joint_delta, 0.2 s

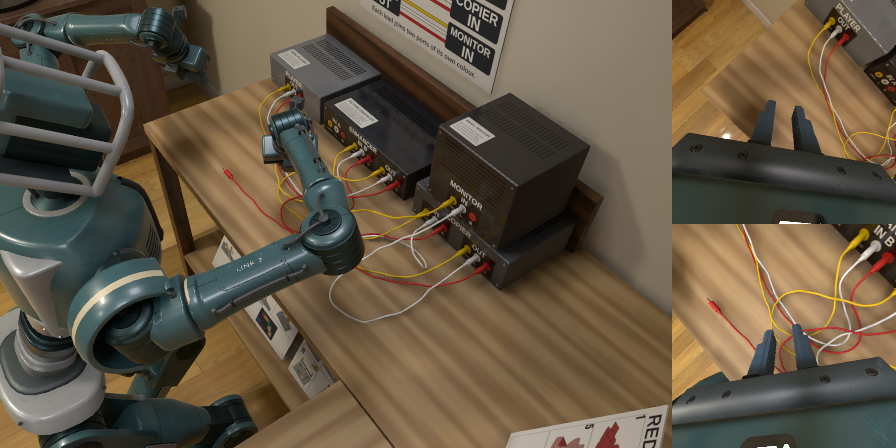R joints 105 17 -98 94 96 -57 17, 488 72 117, 25 44 -87, 87 -49 0, 23. L joints 132 72 -106 124 -96 100 -98, 415 354 204, 42 28 -86, 57 -82 0, 23. Torso joints 260. Base. Camera 1 -793 993, 39 55 -73, 83 -56 2

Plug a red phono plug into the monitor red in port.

R471420524466509500436500 L500501500500500500500500 B500500500
